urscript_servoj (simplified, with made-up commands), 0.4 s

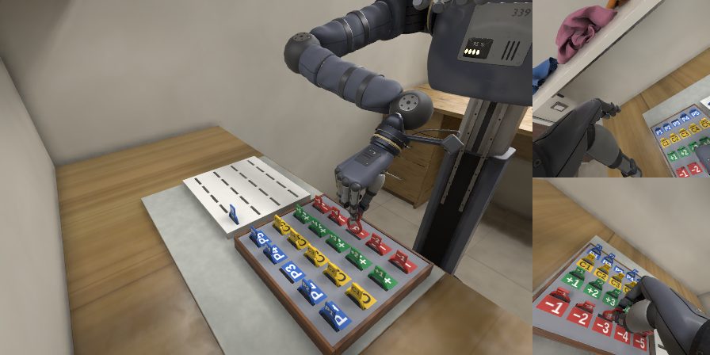R joints 75 21 -102 108 32 -88 106, 506 -26 958, 6 -1 -100, 98 -18 6, 0, tips 15 39 125, 16 53 126, 7 45 64, -10 42 58, -22 40 53. L joints 102 25 -66 90 67 -102 58, 580 81 1328, 0 0 -100, -100 0 0, 96, tips 15 12 123, 21 -106 124, 4 -106 125, -13 -107 122, -28 -104 102. Torso joints 800. Base. Camera 917 211 1325, -52 -67 -53, -78 63 -3
right: servoj([1.3070, 0.3632, -1.7721, 1.8846, 0.5503, -1.5398, 1.8470])
right: rq_move(255)
right: set_thumb([0.015, 0.039, 0.125])
right: set_index([0.016, 0.053, 0.126])
right: set_middle([0.007, 0.045, 0.064])
right: set_ring([-0.010, 0.042, 0.058])
right: set_little([-0.022, 0.040, 0.053])
left: servoj([1.7839, 0.4308, -1.1566, 1.5720, 1.1720, -1.7789, 1.0175])
left: rq_move(0)
left: set_thumb([0.015, 0.012, 0.123])
left: set_index([0.021, -0.106, 0.124])
left: set_middle([0.004, -0.106, 0.125])
left: set_ring([-0.013, -0.107, 0.122])
left: set_little([-0.028, -0.104, 0.102])
set_torso([0.800])
set_base([0.000, 0.000, 0.0000])

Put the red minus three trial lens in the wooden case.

right: servoj([1.2910, 0.3587, -1.7801, 1.8708, 0.5326, -1.5295, 1.8514])
right: set_thumb([0.017, 0.047, 0.122])
right: set_index([0.018, 0.044, 0.123])
right: set_ring([-0.010, 0.042, 0.057])
right: set_little([-0.021, 0.040, 0.052])
set_base([0.000, 0.000, -0.0001])
